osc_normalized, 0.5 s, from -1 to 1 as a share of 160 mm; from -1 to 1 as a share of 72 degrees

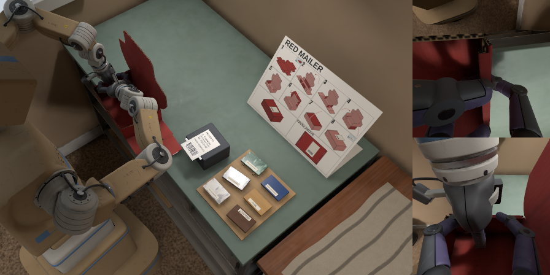R 451 190 847, 20 88 -43, 97 -22 0, 56, tips 0 -37 146, 0 36 147. L 459 193 779, 15 -3 -99, 22 98 0, 4, tips 0 14 144, 0 -6 143. Base. Camera -7 -754 1985, 39 37 -84, 69 -73 0

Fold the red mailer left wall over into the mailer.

[0.001, -0.001, 0.035, 0.000, 0.000, 0.000, 0.09, 0.000, 0.000, 0.000, 0.000, 0.011, -0.003, 0.000, 0.000, 0.000, 0.000, 0.000, 0.000, 1.00, 0.000, 0.006, 0.001, 0.000, -0.007, 0.001, 0.000, 0.000, 0.000]
